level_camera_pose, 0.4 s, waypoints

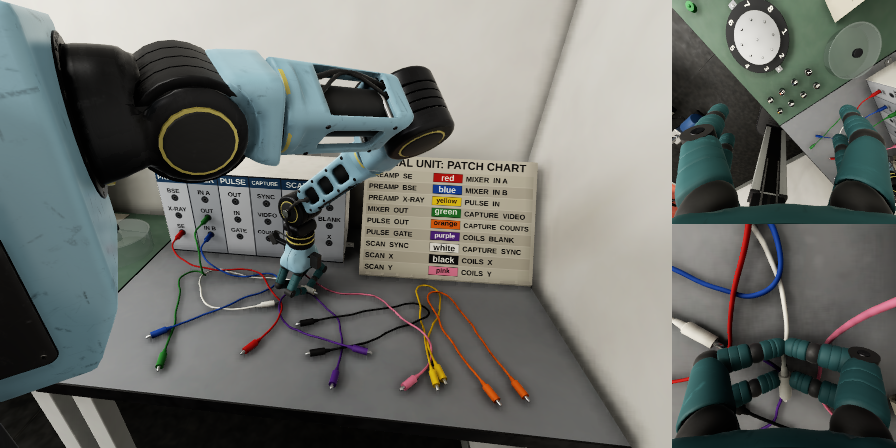R -70 516 616, -3 100 2, 60 0 80, 0, tips 19 -5 108, 19 7 108, -19 12 107, -19 -10 107. L -661 158 548, 0 100 0, 69 0 73, 112, tips 19 66 131, 19 -66 131, -19 -66 131, -19 66 131. Base. Camera 520, 1 48 88, 100 -3 0
R483629404497600502560500580000t500500500i500500500m500500500r500500500 L335540387500600500569500573112t500500500i500500500m500500500r500500500 B500500500

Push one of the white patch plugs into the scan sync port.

R482624404497600502560500580000t500510492i500483486m500486489r500515488
